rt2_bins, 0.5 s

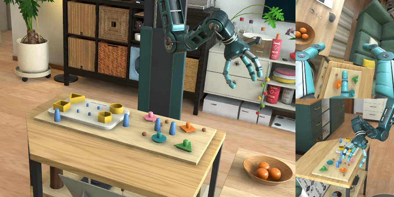R 380 349 227, 39 48 -79, 89 -42 18, 108, tips 0 -66 153, 53 30 153, -53 30 153. Base. Camera 1721 159 647, -92 -12 -38, -16 98 7

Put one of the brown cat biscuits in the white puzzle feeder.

0 138 96 105 109 169 74 132 128 138 128 116 121 128 140 121 128 128 128 128
